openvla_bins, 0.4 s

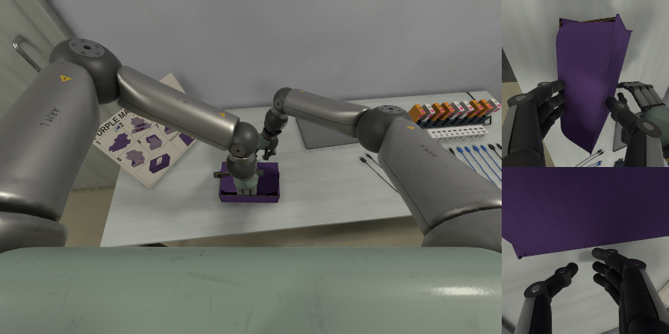R 41 -50 862, -19 48 85, -98 -11 -16, 21, tips 0 -21 145, 23 19 147, 0 19 147, -23 19 147. L -10 44 705, 5 22 97, 1 -98 22, 61, tips 0 40 144, 23 -39 147, 0 -38 147, -23 -39 147. Base. Head 0 60. Camera 801, 0 -50 -87

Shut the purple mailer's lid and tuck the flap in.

128 128 129 128 128 128 44 128 128 128 128 128 128 128 128 128 128 128 128 128 126 154 113 129 128 123 128 128 129 128 129 128 128 128 128 128 128 128 128 128 128 128 128
